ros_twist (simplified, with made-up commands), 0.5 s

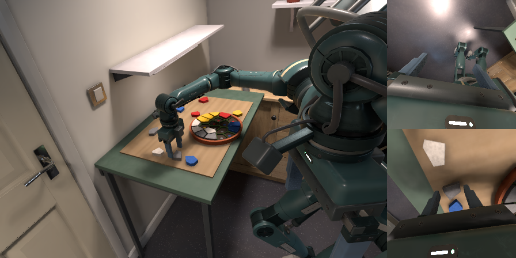R 512 -248 46, -1 0 -100, -54 -84 0, 57. L 284 306 347, 0 0 -100, 0 -100 0, 110. Base. Camera 423 489 626, 1 -83 -55, -99 6 -10

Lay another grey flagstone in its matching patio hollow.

right_twist: {linear: {x: 0.000, y: 0.000, z: -0.028}, angular: {x: 0.00, y: -0.01, z: 0.00}}
right_gripper: {position: 0.051}
left_twist: {linear: {x: 0.000, y: 0.000, z: 0.000}, angular: {x: 0.00, y: 0.00, z: 0.00}}
left_gripper: {position: 0.110}
cmd_vel: {linear: {x: 0.000, y: 0.000}, angular: {z: 0.000}}
